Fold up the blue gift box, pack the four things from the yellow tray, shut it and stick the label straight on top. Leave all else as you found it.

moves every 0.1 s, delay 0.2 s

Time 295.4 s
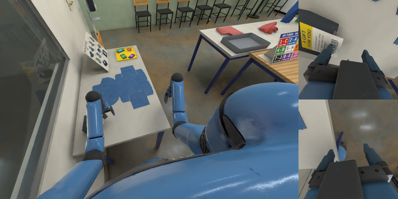C554 R544679378500600500591500541095e543645302 L422679342500600500591500541094e436641266 E476554

hold
R500498500 L500498500
R500492500e500493500 L500492500e500493500
R500485500e500485500 L500485500e500485500
R500479500e500480500 L500479500e500480500
R500475499e500479501 L500475499e500479501
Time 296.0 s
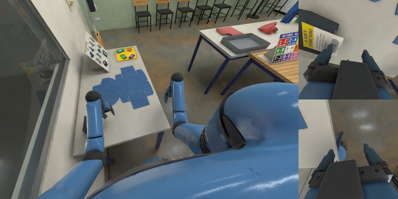C554 R544679378500600500591500541095e543645302 L422679342500600500591500541094e436641266 E476554

R500475499e500479501 L500475499e500479501
R500479500e500480500 L500479500e500480500
R500481500e500480500 L500481500e500480500
R500481500e500480500 L500481500e500480500
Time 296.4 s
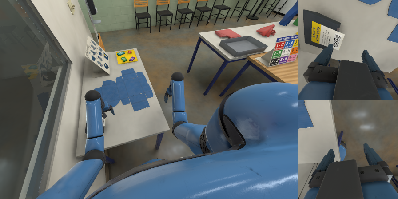C554 R544677378500600500591500541095e543646303 L422677342500600500591500541094e436642266 E476554

R500479500e500480500 L500479500e500480500
R500479500e500480500 L500479500e500480500
R500480500e500480500 L500480500e500480500
R500480499e500480500 L500480500e500480500
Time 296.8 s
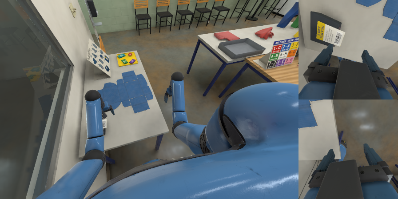C554 R544677378500600500591500541095e543645303 L422677342500600500591500541094e436641266 E476554

R500480500e500480500 L500480500e500480500
R500483500e500480499 L500482499e500481499
R500488500e500482498 L500488499e500482498
R500494499 L500495500
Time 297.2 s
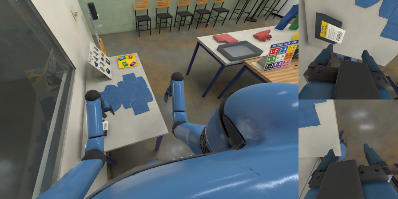C554 R544678378500600500591500541095e543645303 L422678342500600500591500541094e436641266 E476554

hold
hold
hold
hold
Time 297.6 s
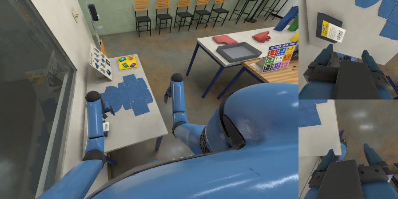C554 R543679378500600500591500541095e543645302 L422679342500600500591500541094e436641266 E476554

hold
B499498502
B498495505
R501500500 B497491508
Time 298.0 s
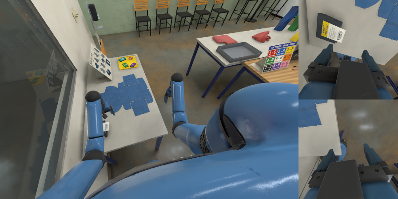C554 R544679378500600500591500541095e543645302 L422679342500600500591500541094e436641266 E476554

B496486511
L502499500 B494482515
B493479518
B492475521
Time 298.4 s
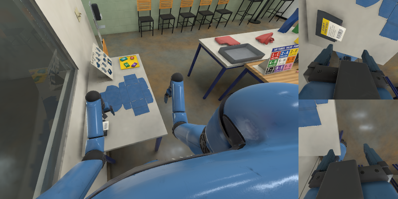C554 R544679378500600500591500541095e543645302 L422679342500600500591500541094e436641266 E476554

B491471524
B489468527
B489465530
B488462533
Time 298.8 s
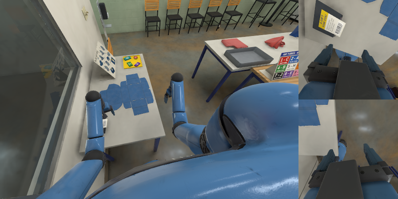C554 R544679378500600500591500541095e543645303 L422679342500600500591500541094e436641266 E476554

B487459535
B486457536
B487455538
B486453540
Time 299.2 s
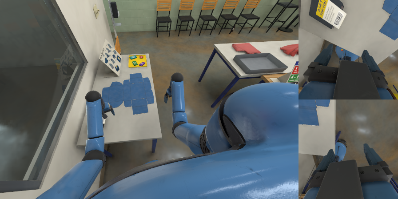C554 R544679378500600500591500541095e543645303 L422679342500600500591500541094e436641266 E476554

B485452541
B485451542
B485449543
B485449543
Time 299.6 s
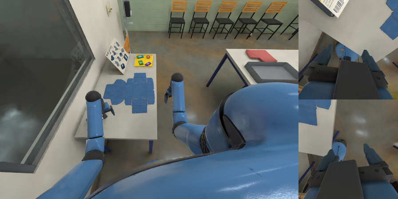C554 R544679378500600500591500541095e543645303 L422679342500600500591500541094e436641266 E476554

B484449543
B485450543
B485450543
B485451542
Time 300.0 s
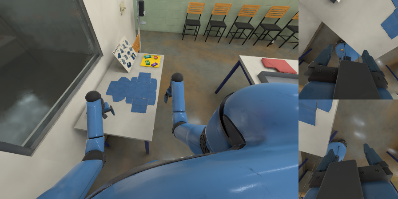C554 R543679378500600500591500541095e543645303 L422679342500600500591500541094e436641266 E476554

B485452541
B486454539
B486456537
B487458536
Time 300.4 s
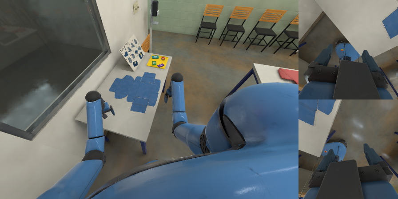C554 R544679378500600500591500541095e543645303 L422679342500600500591500541094e436641266 E476554

B488460534
B488463531
B489466529
B490469527
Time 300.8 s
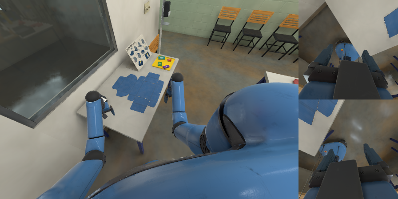C554 R543679378500600500591500541095e543645302 L422679342500600500591500541094e435641266 E476554

B491473523
B492477520
B494480517
B495484514
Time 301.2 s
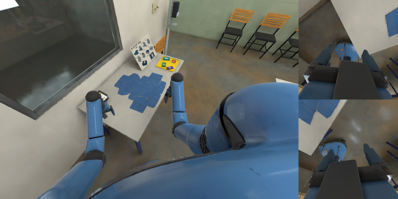C554 R543679378500600500591500541095e542645302 L422679342500600500591500541094e435641266 E476554

B496488511
B497492507
B498496503
B500497501
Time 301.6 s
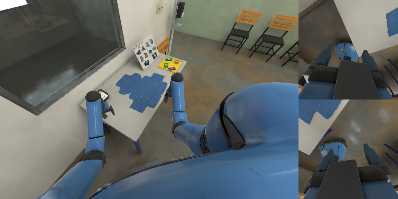C554 R543679378500600500591500541095e543645302 L422679342500600500591500541094e435641266 E476554

B502494503
B504489506
B505484508
B507478511
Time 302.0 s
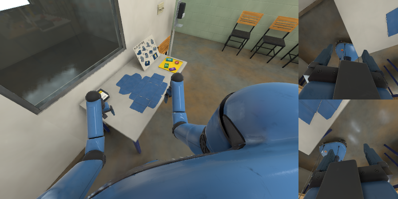C554 R544679379500600500591500541095e544645303 L422679342500600500591500541094e437641267 E476554

B509472514
B511468516
B512463519
B514459522
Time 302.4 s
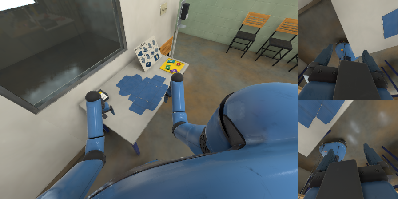C554 R544679379500600500591500541095e543645303 L422679342500600500591500541094e436641266 E476554

B516455524
B517451525
B518447527
B520443529
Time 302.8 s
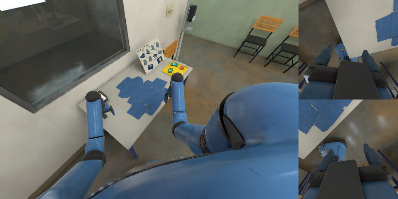C554 R544679379500600500591500541095e543645303 L422679342500600500591500541094e436641266 E476554

B521440531
B521438532
B522436533
B523435534
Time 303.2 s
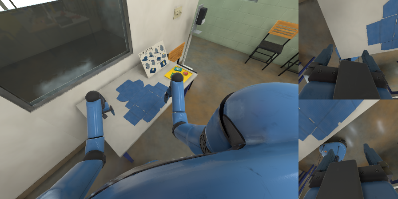C554 R544679379500600500591500541095e543645303 L422679342500600500591500541094e436641266 E476554

B524433535
B524432535
B524432535
B524432535
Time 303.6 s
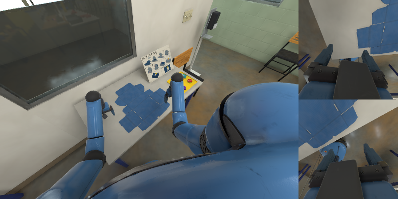C554 R544679379500600500591500541095e543645303 L422679342500600500591500541094e436641266 E476554

B524432535
B524434534
B523435534
B522437533
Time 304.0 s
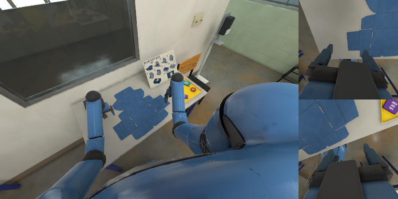C554 R543679378500600500591500541095e542645303 L422679342500600500591500541094e435641266 E476554

B522438532
B521441530
B519444529
B518448527
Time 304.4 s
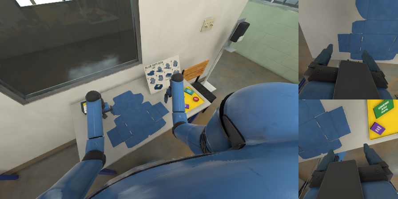C554 R543679378500600500591500541095e543645302 L422679342500600500591500541094e435641266 E476554

B517451525
B515455523
B514459522
B512464519
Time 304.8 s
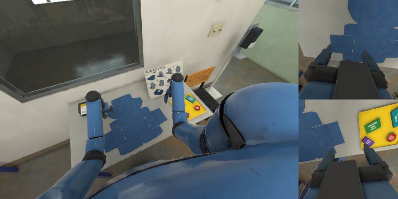C554 R543679378500600500591500541095e543645302 L422679342500600500591500541094e435641266 E476554

B510469516
B509474513
B507479511
B505484508
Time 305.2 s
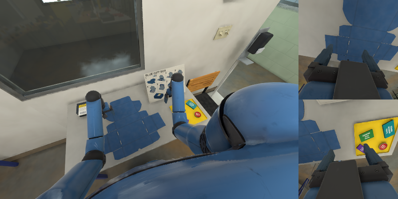C554 R543679378500600500591500541095e542645302 L422679342500600500591500541094e435641265 E476554

B503489505
B502495503
hold
hold
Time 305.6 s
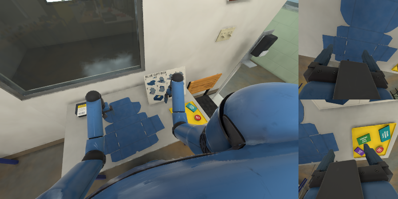C554 R543679378500600500591500541095e542645302 L422679342500600500591500541094e435641265 E476554

hold
hold
hold
hold
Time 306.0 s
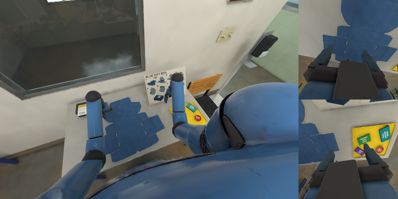C554 R544679379500600500591500541095e543645303 L422679342500600500591500541094e436641266 E476554

E511503
E537509
E571518
E602526
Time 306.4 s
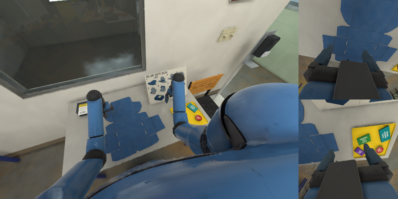C555 R551679376500600500593500536095e546645300 L427679346500600500593500536094e437641269 E479555

E621530
E624531
E611528
E584521
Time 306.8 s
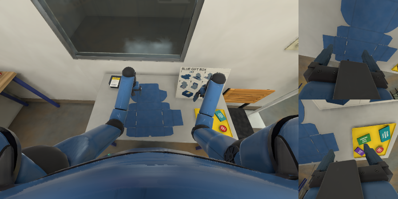C562 R612677337500600500599500489095e573643272 L488677368500600500599500489094e462639295 E506562

hold
hold
hold
hold
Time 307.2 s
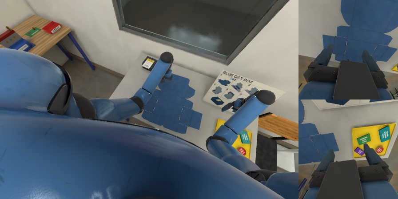C566 R636676302500600500592500461095e581642251 L526676366500600500592500461094e481638304 E523566

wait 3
E496500
E477500
E446500
E418500
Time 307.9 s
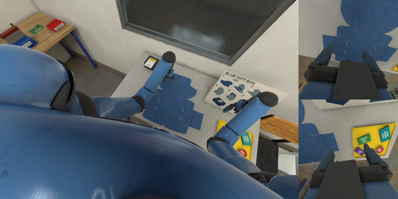C566 R636676303500600500592500462095e581642251 L526676366500600500592500462094e480638304 E522566

E405500
E413500
E440500
hold
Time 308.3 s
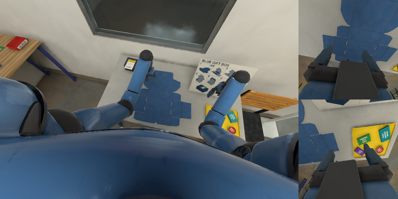C566 R601676350500600500600500499095e568642281 L475676367500600500600500499094e456638292 E500566

hold
hold
hold
hold
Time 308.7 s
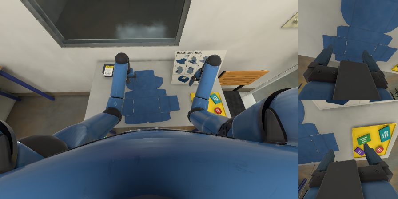C566 R588676360500600500600500510095e563642288 L460676364500600500600500510094e450638287 E494566

hold
R491508490501500500485 L497507488500500500483
R482516481501500500467 L493515476501500500465
R478519475502500499500 L490519470
R476519474503501498460 L490518468501500500460
